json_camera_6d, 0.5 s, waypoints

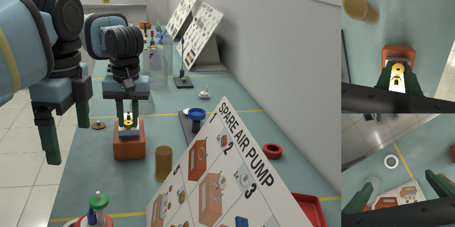R -176 43 546, -1 89 45, 15 -44 88, 110. L -110 21 814, -2 90 44, -100 -2 1, 25. Base. Camera 494, 2 -89 -45
{"right": {"position": [-0.176, 0.043, 0.546], "rotation": [-0.989, -0.079, 0.126, 0.148, -0.444, 0.884], "gripper": 0.110}, "left": {"position": [-0.110, 0.021, 0.814], "rotation": [-0.020, 0.444, -0.896, -1.000, -0.023, 0.011], "gripper": 0.025}, "base": [0.000, 0.000, 0.000]}

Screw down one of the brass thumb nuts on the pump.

{"right": {"position": [-0.176, 0.043, 0.546], "rotation": [-0.989, -0.079, 0.126, 0.148, -0.443, 0.884], "gripper": 0.110}, "left": {"position": [-0.110, 0.021, 0.814], "rotation": [-0.306, 0.419, -0.855, -0.952, -0.147, 0.269], "gripper": 0.000}, "base": [0.000, 0.000, 0.000]}
